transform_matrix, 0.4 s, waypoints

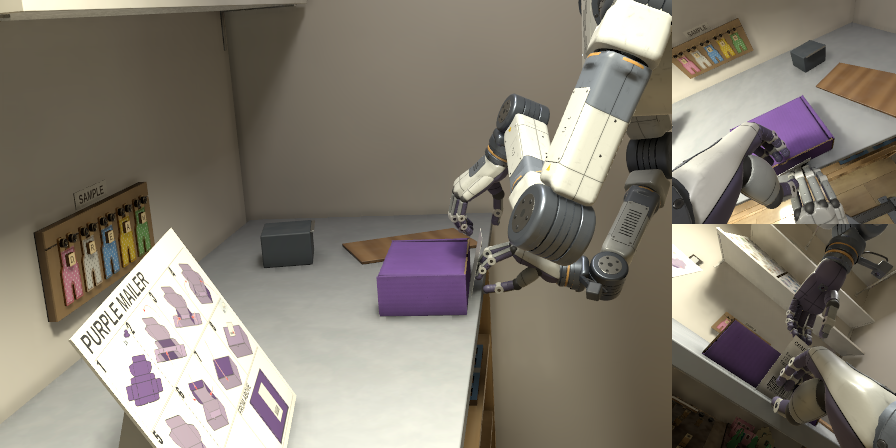R 316 -43 821, 88 2 -47, 47 1 88, 16, tips 15 32 125, 21 62 125, 4 62 125, -12 63 121, -28 65 109. L 319 -46 936, -13 -28 -95, -99 -3 14, 34, tips 15 -23 124, 21 -71 125, 4 -71 125, -12 -72 121, -27 -74 109. Base. Camera 248 1558 1335, 21 -95 -23, -98 -19 -8
right matrix: -0.019 0.469 0.883 0.316 1.000 0.012 0.015 -0.043 -0.003 0.883 -0.469 0.821; gripper: 0.016; thumb: 0.015 0.032 0.125; index: 0.021 0.062 0.125; middle: 0.004 0.062 0.125; ring: -0.012 0.063 0.121; little: -0.028 0.065 0.109
left matrix: 0.068 -0.990 -0.126 0.319 -0.959 -0.030 -0.283 -0.046 0.276 0.140 -0.951 0.936; gripper: 0.034; thumb: 0.015 -0.023 0.124; index: 0.021 -0.071 0.125; middle: 0.004 -0.071 0.125; ring: -0.012 -0.072 0.121; little: -0.027 -0.074 0.109
base: 0.000 0.000 0.000

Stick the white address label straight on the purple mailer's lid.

right matrix: -0.019 0.470 0.882 0.316 1.000 0.012 0.015 -0.043 -0.004 0.883 -0.470 0.821; ring: -0.013 0.062 0.122; little: -0.028 0.064 0.109
left matrix: 0.068 -0.989 -0.128 0.322 -0.959 -0.030 -0.283 -0.045 0.276 0.142 -0.951 0.919; middle: 0.004 -0.072 0.125
